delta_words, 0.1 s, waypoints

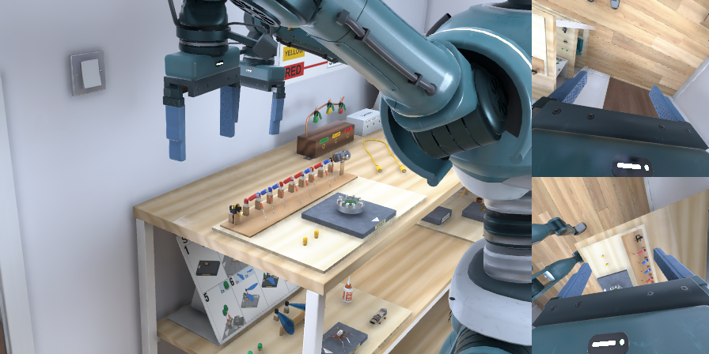R -13 379 1243, -6 99 -11, -71 3 70, 110. L -75 275 819, 0 100 0, -48 0 -88, 110. Base. Camera 647, 1 37 93, 100 -3 0

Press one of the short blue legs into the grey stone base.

R right 8 down 13 away 17 cw 13 tipright 1 L right 0 B500500500
